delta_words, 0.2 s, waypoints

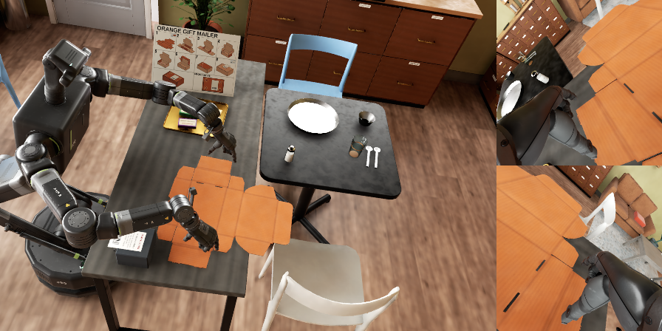R 3 1335 806, -15 99 2, 98 15 -16, 71, tips 15 -12 123, 15 105 124, 6 44 75, -10 40 66, -21 39 60. L 59 1329 1235, -15 99 2, -98 -15 15, 72, tips 15 12 123, 15 -105 124, 6 -44 74, -10 -40 66, -21 -39 60. Base. Camera 1385, 10 74 67, 99 -13 0

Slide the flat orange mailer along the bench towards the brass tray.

R left 6 down 22 near 3 tipaway 0 close 1t500500500i500500501m500500501r500500500l500500500 L right 3 down 26 near 4 tipaway 0 open 1t500500500i500501501m500500500r500500500l500500500 B500500500
